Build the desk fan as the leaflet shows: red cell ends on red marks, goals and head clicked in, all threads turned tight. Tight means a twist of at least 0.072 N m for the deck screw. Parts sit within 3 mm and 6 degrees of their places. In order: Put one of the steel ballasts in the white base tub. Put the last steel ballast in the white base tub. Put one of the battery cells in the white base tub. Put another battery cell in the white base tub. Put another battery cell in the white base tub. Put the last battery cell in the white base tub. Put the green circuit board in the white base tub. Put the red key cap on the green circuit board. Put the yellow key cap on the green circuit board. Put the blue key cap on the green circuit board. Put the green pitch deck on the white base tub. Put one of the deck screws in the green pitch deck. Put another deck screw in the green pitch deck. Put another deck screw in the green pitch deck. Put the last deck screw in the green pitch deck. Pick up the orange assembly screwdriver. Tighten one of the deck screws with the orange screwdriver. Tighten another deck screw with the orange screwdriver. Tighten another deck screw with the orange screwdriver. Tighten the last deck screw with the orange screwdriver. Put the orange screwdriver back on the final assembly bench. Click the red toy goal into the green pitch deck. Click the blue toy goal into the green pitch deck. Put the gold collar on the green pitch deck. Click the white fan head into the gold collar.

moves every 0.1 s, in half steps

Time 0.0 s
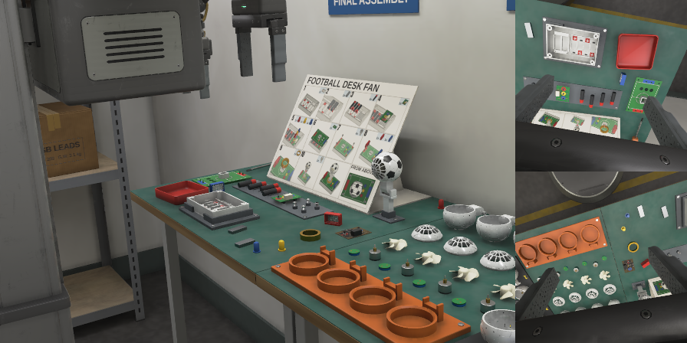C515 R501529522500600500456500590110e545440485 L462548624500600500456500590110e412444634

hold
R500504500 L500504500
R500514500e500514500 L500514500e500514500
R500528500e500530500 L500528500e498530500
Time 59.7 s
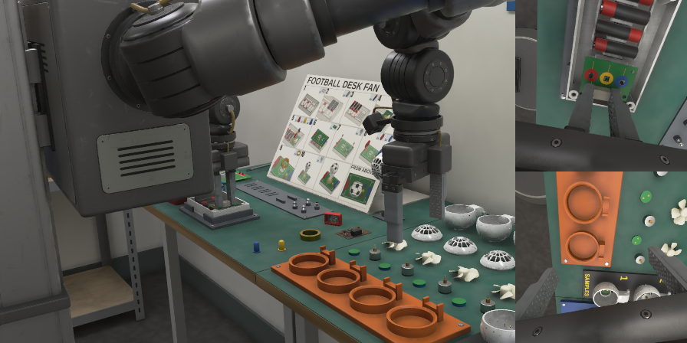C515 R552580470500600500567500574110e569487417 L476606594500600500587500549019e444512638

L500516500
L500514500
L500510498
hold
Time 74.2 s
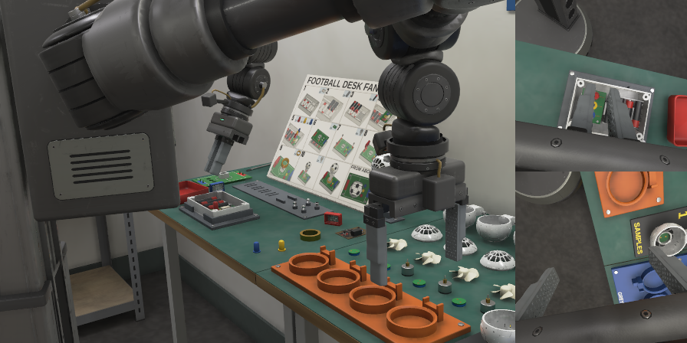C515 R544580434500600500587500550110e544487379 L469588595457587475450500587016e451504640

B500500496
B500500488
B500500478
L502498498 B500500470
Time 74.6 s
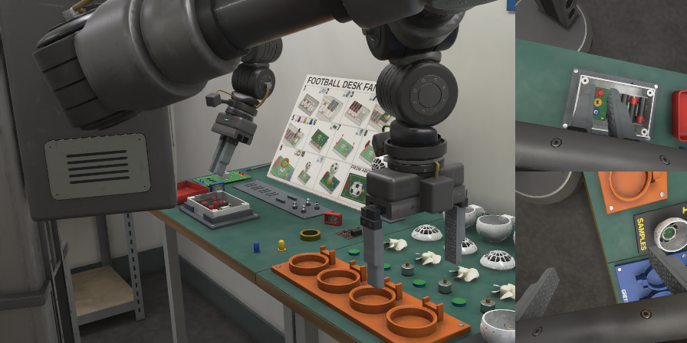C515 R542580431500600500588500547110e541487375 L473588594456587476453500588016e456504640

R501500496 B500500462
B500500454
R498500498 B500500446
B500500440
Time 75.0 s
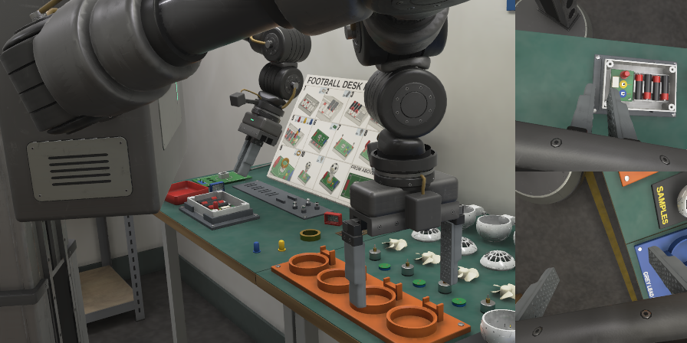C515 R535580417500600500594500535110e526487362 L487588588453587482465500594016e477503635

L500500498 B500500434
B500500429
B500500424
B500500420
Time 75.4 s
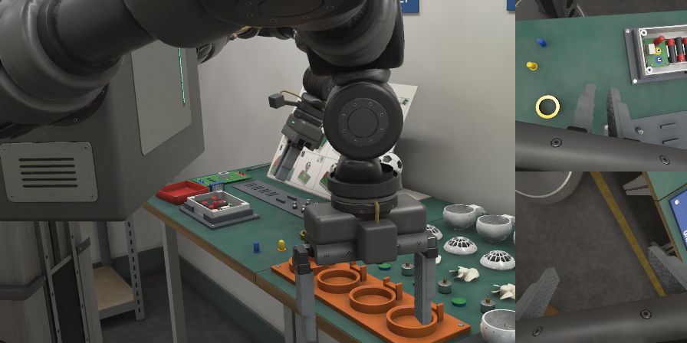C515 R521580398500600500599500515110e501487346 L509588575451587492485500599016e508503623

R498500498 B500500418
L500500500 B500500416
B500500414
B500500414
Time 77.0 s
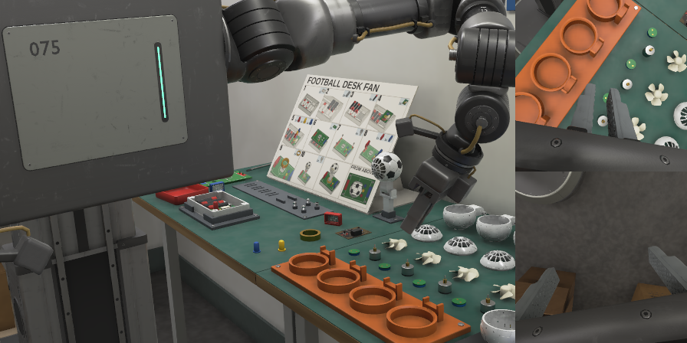C515 R435580360500600500579500439110e383487339 L555588491460587531561500579016e589503525

B500500485
R502498502 L500500502
B495500499
L502500502 B486500501
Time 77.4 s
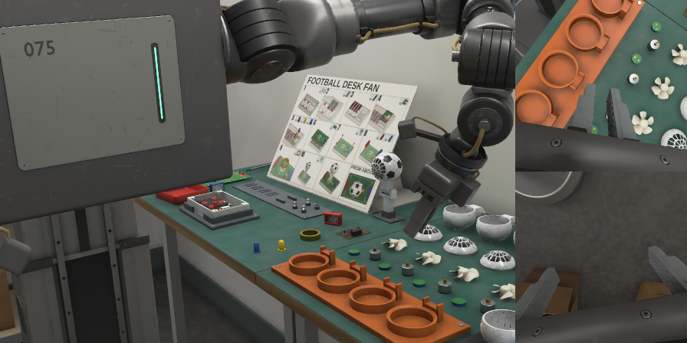C515 R432580361500600500578500437110e379487341 L555588488461587532563500578016e590504521

B475500501
R495498505 B466500501
B456500500
B448500500
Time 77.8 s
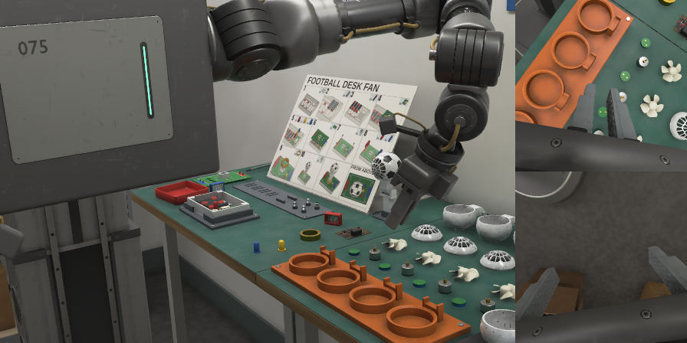C515 R425580372500600500578500437110e373487353 L548588500461587532563500578016e584504533

B441500500
B437500501
B432500501
B429500501
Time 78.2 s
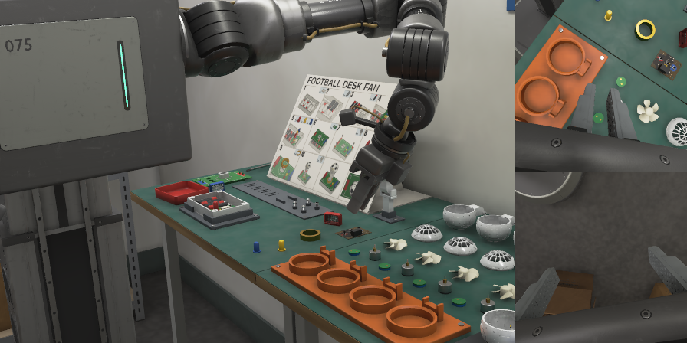C515 R413580395500600500578500437110e361487375 L536588523461587531563500578016e571504556

B428500500
B429500500
B433500500
B437500500
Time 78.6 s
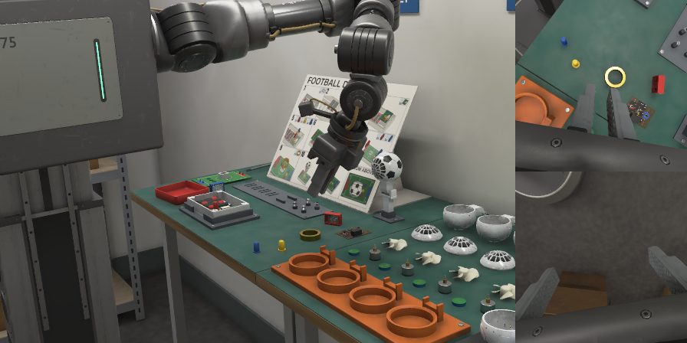C515 R398580421500600500578500437110e346487401 L521588549461587531563500578016e556504582

B441500500
B447500501
B455500501
B464500500
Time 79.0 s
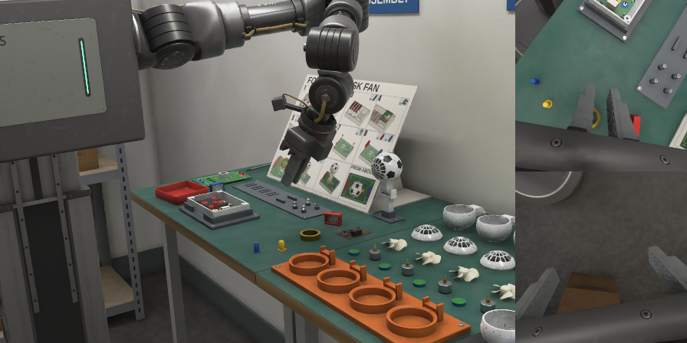C515 R387580441500600500578500437110e335487420 L510588569461587531563500578016e545504602

B474500500
B485500500
B494500501
B499500505
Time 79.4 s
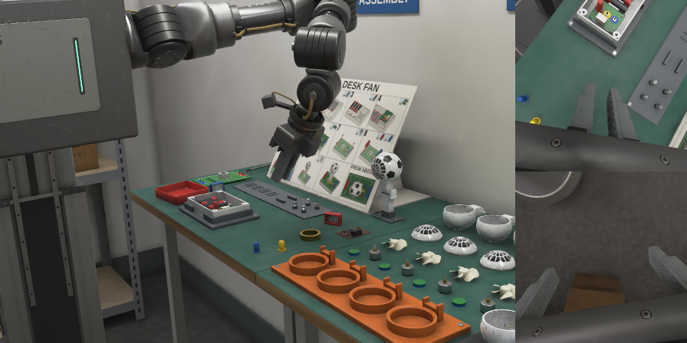C515 R383580447500600500578500437110e332487427 L506588576461587531563500578016e541504609

B501500512
B501500520
R502498502 L499500504 B500500528
B500500535
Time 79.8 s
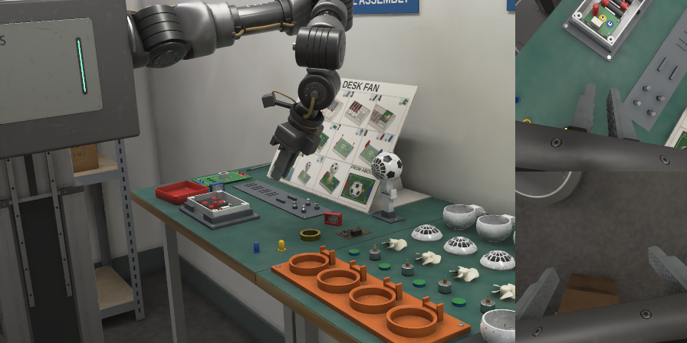C515 R390580447500600500581500441110e339487424 L506588581460587529559500581016e539504616

B500500542
B500500548
L500500500 B500500554
B500500561
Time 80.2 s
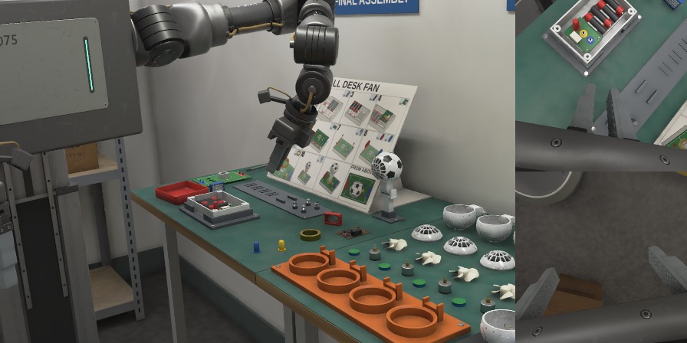C515 R406580448500600500588500453110e359487419 L502588597456587524547500588016e531504637

B500500567
R502500502 L500500502 B500500571
B500500575
B500500579
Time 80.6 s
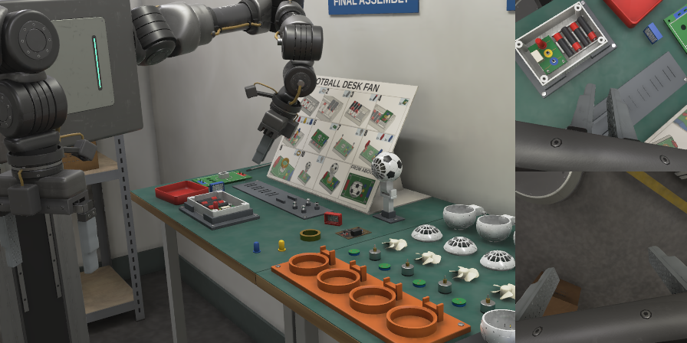C515 R429580455500600500596500472110e389487417 L493588621452587514528500596016e513504665

R500498500 B500500582
L498500502 B500500584
B500500585
B500500586
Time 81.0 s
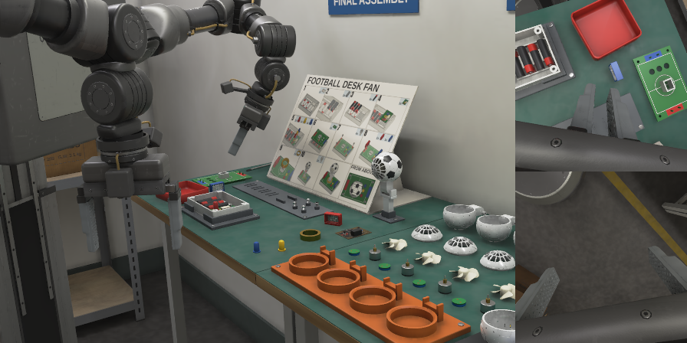C515 R455580469500600500600500496110e425487422 L477588645450587502504500600016e485504693

B500500588
B500500587
B500500587
B500500584
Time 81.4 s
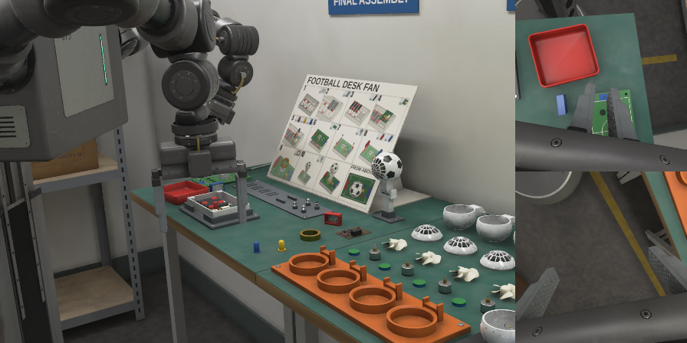C515 R477580490500600500598500521110e460487437 L454588666451587489479500598016e450504714

B500500582
B500500579
B500500575
B500500572
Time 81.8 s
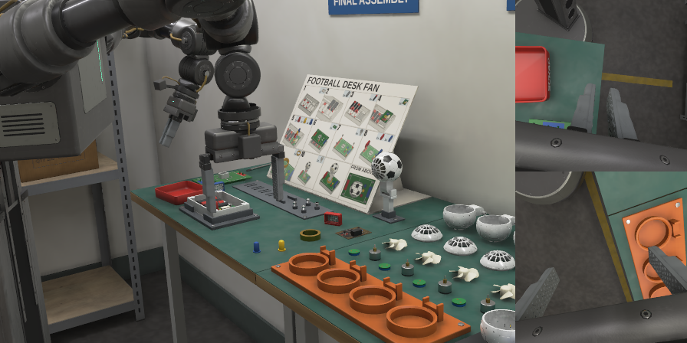C515 R492580513500600500590500543110e487487457 L429588679455587478457500590016e414504725

B500500565
B500500561
B500500555
B500500548
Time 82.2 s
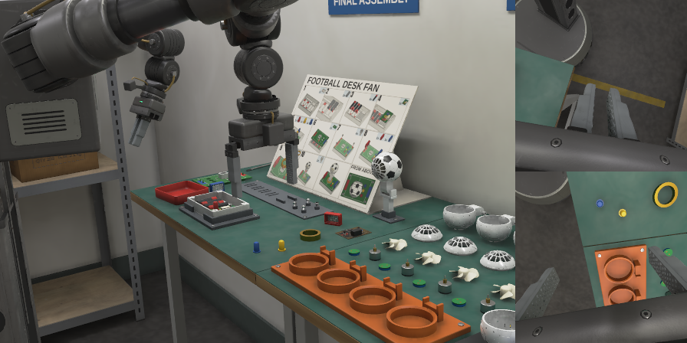C515 R499580533500600500581500558110e505487477 L408588685460587471442500581016e385504727

R500500498 L502498498 B500500542
B500500534
B500500527
R500500498 L502500500 B500500520
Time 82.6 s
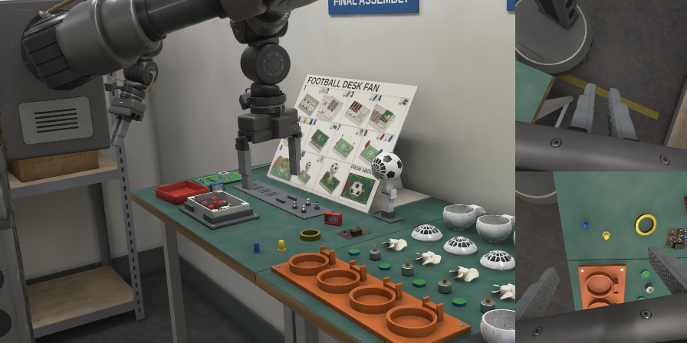C515 R502580545500600500575500567110e514487490 L395588686463587467433500575016e368504727

B500500512
R499500496
hold
hold
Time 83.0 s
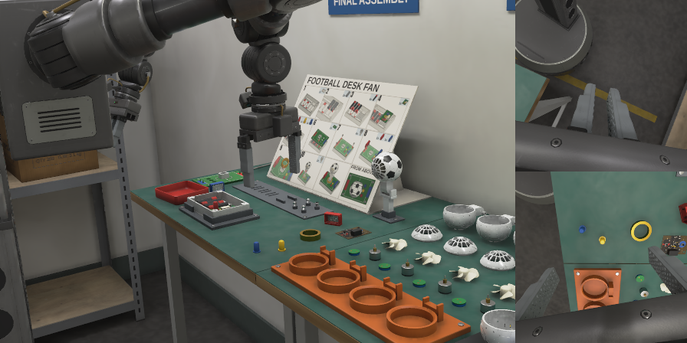C515 R503580547500600500573500568110e515487493 L393588687464587466432500573016e365504726

L500500498
hold
hold
R500502500500500500460
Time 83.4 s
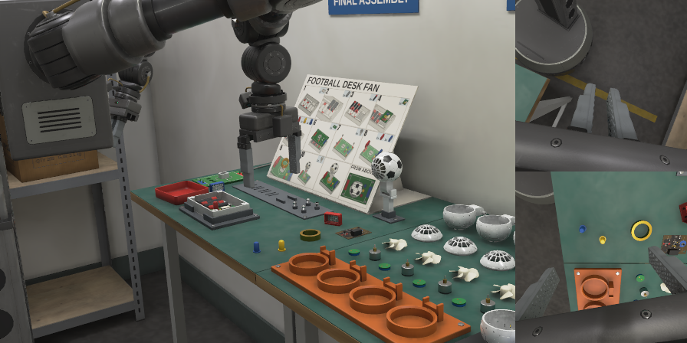C515 R503580547500600500573500568110e515487493 L393588687464587466432500573016e365504726

R500512498500502500460
R503524494500508500460
R505536493500524500460
R507546493500540500460
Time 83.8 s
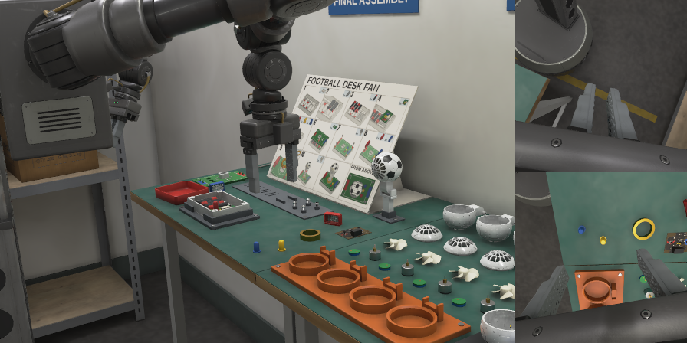C515 R503584546500600500578500563077e516491492 L393588687464587466432500573016e365504726

R507558493500554500460
R505562491502562500461
R505562493502564500500
R505558495500560498500e506544503
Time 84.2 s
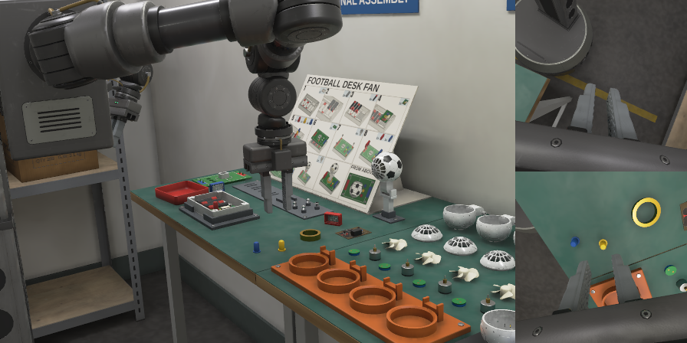C515 R504596545499600500596501527024e518501491 L393588687464587466432500573016e365504726

R502552496500548498500e505534507
R500544498500536500500
R500532498500520500500
R500526500
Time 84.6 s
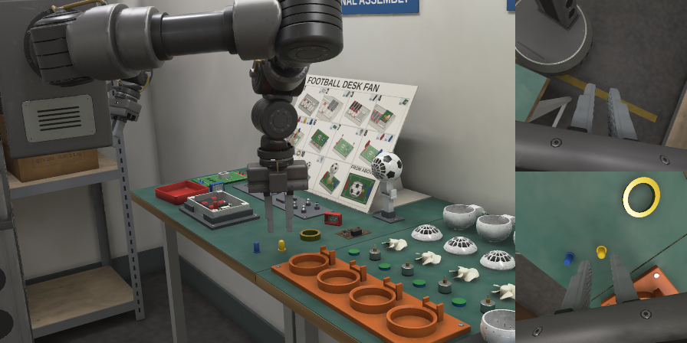C515 R505606544500600500600500500024e518507493 L393588687464587466432500573016e366503726

R500514500500502500500
hold
hold
hold
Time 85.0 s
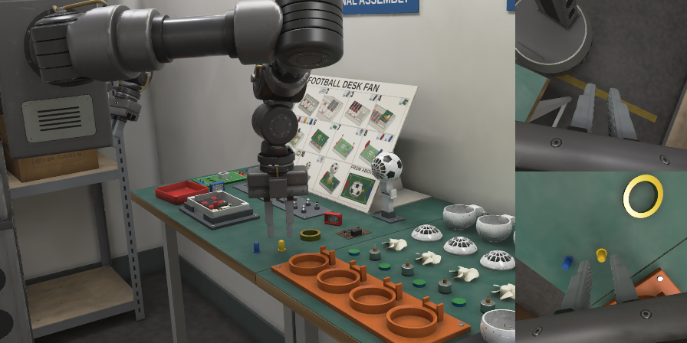C515 R505607544500600500600500499024e519509493 L393588687464587466432500573016e365503726

R500510502
R502520502502500498500
R502524502
R500520500
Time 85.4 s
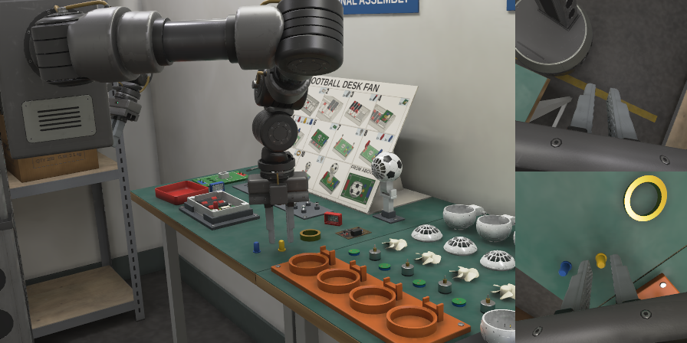C515 R505611544500600501600500499024e519511493 L393588687464587466432500573016e365503726

R500512500
R500506500500500500485
hold
hold
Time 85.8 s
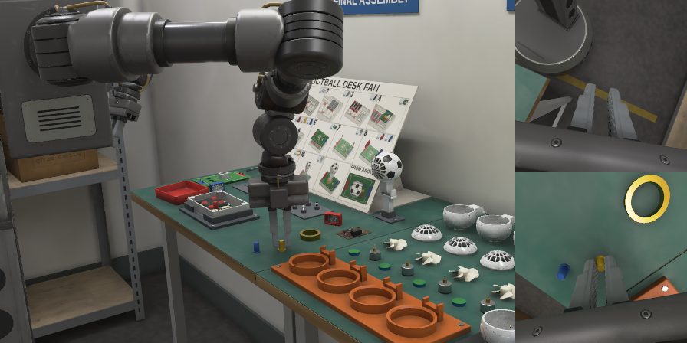C515 R505612544500600501600500499010e519513493 L393588687464587466432500573016e365503726

hold
R498498500
R498484500500500500497
R498468502500502500500
R492446515500510500500
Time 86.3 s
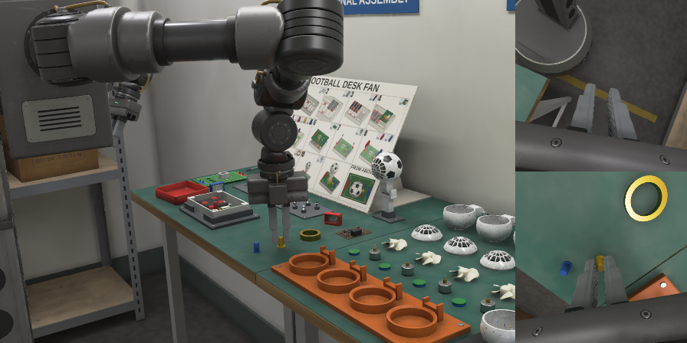C515 R505609545500600501600500499010e519511493 L393588687463587466432500573016e365503726

R482432532500522500500
R469436554500536500500
R456452573498546500500e506460592
R449472584498550502500e504474607
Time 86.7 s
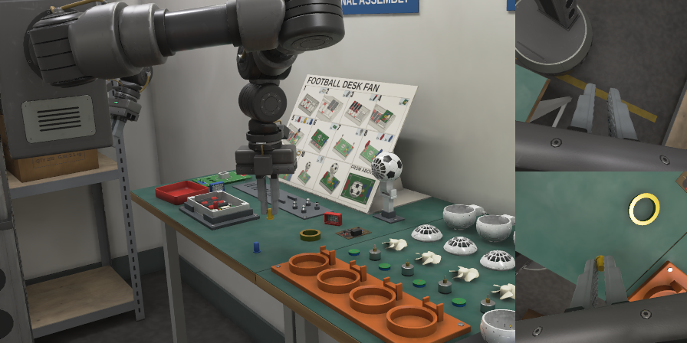C515 R500598552501600501598500481010e520502504 L393588686463587466432500573016e365503726

R448486590500552502500e497488615
R448496590500554500500
R448500588500554500500
R446500590502554500500
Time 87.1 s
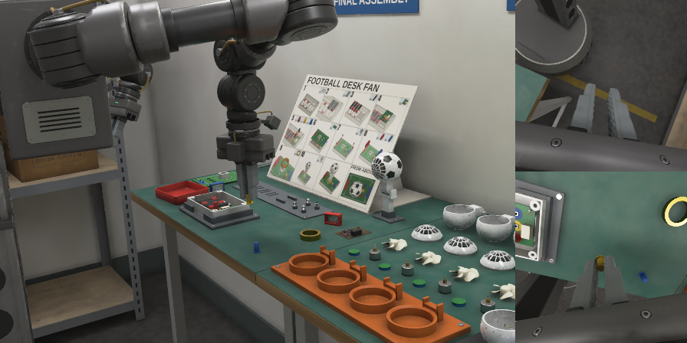C515 R489596572500600500582499443010e518501527 L393588687464587466432500573016e365504726

R446500590502552500500
R449504586500550500500e469504603
R451510580500546500500e463488598
R459518571502536500500e463494584
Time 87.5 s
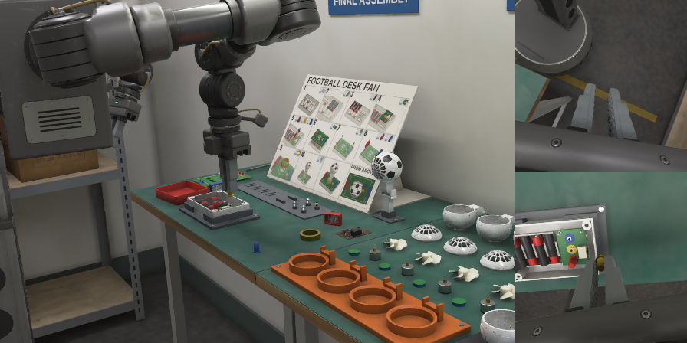C515 R478597590500600500558500419010e513501548 L393588687463587466432500573016e365504726

R467524556502522500500
R482526532
R494524511500504500500
R500516500
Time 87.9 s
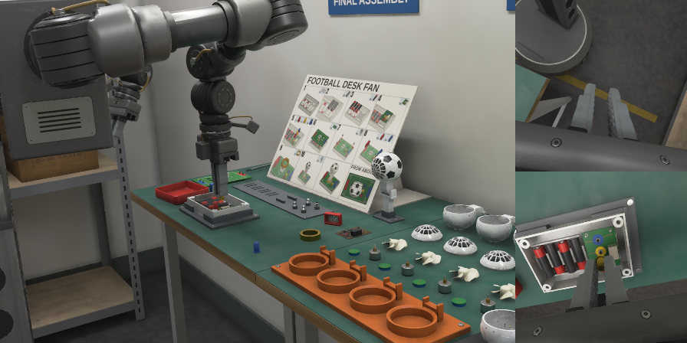C515 R474601598500600500550500413010e508504557 L393588687464587466432500573016e365504726

hold
R500500500
hold
hold
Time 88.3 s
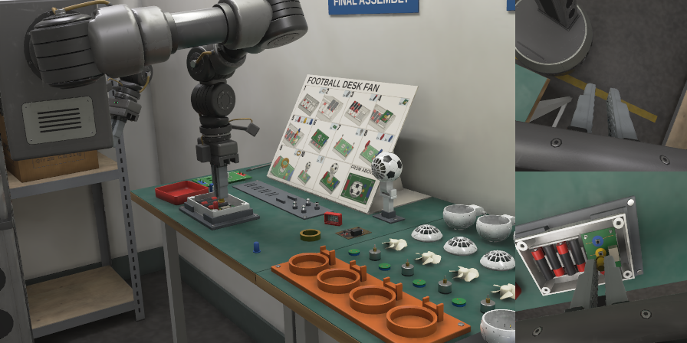C515 R474602598500600500549500413010e508505557 L393588687464587466432500573016e365504726

R502506500
R502510502
R502514502
R500514500
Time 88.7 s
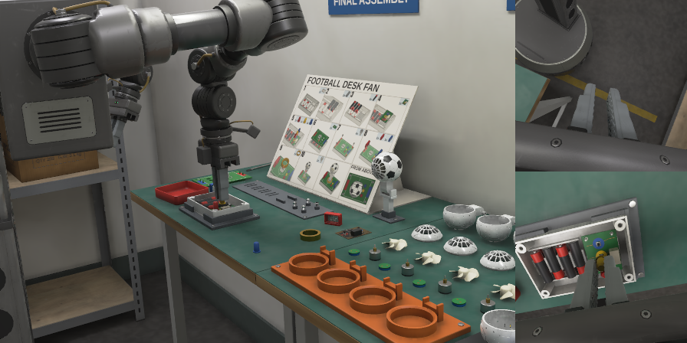C515 R474604598500600500549500413010e508506557 L393588687464587466432500573016e365504726

R500514500
R500512500
R500508500
hold
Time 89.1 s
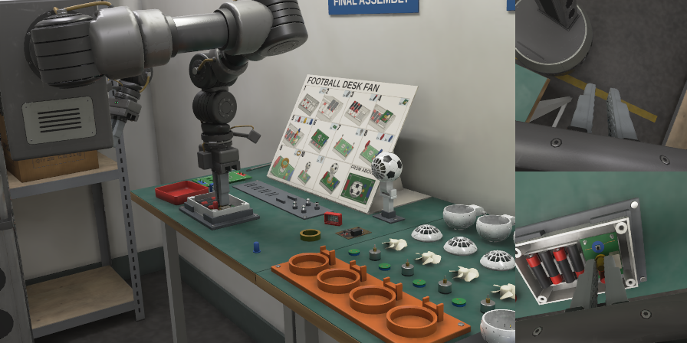C515 R474607598500600500549500413010e508509557 L393588687464587466432500573016e365504726

hold
R500500500500500500506
hold
hold
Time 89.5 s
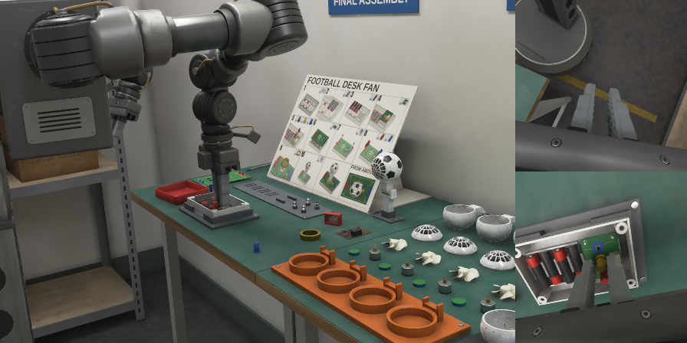C515 R474607598500600500549500413016e508509557 L393588687464587466432500573016e365504726

hold
R500498498
R500486498
R501472494
R510464467
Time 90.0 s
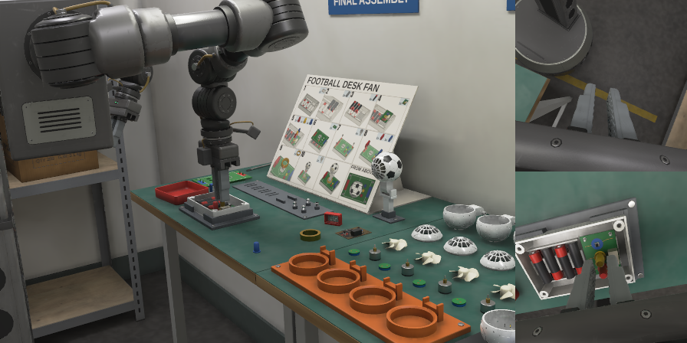C515 R474603598500600500549500413016e509507557 L393588687464587466432500573016e365504726

R523464434500500500508
R535474398e538470406
R544486379e544478381
R545496369e540490366
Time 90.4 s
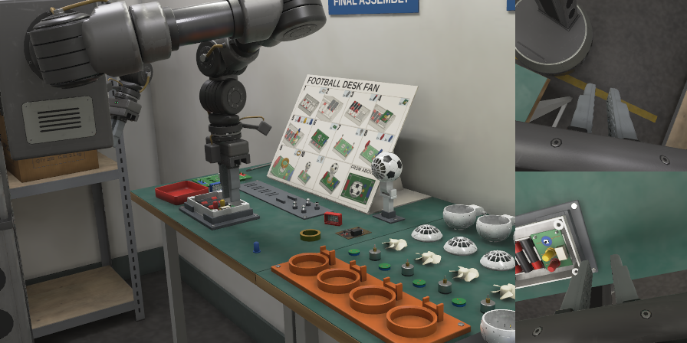C515 R482599577500600501549500413024e515501540 L393588687464587466432500573016e365504726

R545500369e533496355
R545506371e521502353
R542512380e510510360
R533524401e503522379
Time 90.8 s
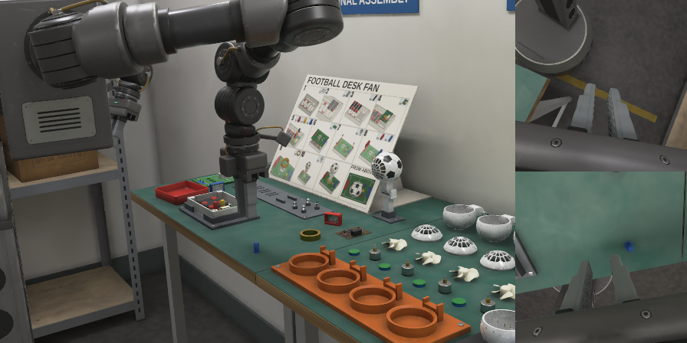C515 R490600552500600501549500413024e520502511 L393588686464587466432500573016e365504726

R524536422e498532409
R514538457e498530451
R506530483
R502516498
